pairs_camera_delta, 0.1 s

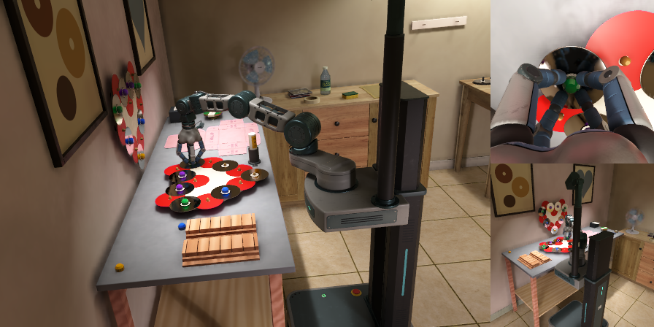R -247 -20 1919, 3 89 45, 26 43 -87, 26, tips 0 -26 157, 21 0 158, 0 19 158, -24 0 158. Base. Camera 793, -9 -91 -41

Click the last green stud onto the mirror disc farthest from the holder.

position x=-1 y=+0 z=+1 rotation rx=+0.0 ry=+0.0 rz=+0.0 grip=-20 thumb thumb_x=+0 thumb_y=+9 thumb_z=-4 index index_x=-15 index_y=+0 index_z=-7 middle middle_x=+0 middle_y=-14 middle_z=-8 ring ring_x=+17 ring_y=+0 ring_z=-7 | base forward=+0 left=+0 turn_left=+0.0
